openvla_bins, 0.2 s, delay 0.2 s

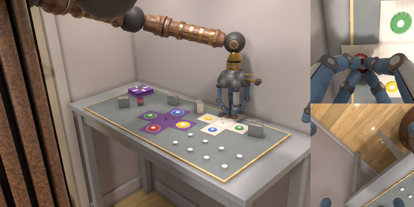R 447 61 698, 7 92 39, -64 -26 72, 195, tips 0 -110 179, 109 0 179, 0 109 179, -109 0 179. L 325 25 1315, 7 92 38, -3 39 -92, 14, tips 0 17 178, 17 0 178, 0 -17 178, -19 0 178. Camera 598, -7 -92 -39

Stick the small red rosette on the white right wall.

128 128 128 128 128 128 255 128 128 128 128 128 128 128 128 128 128 128 128 130 133 132 134 130 123 15 128 128 128 128 128 128 128 128 128 128 128 128
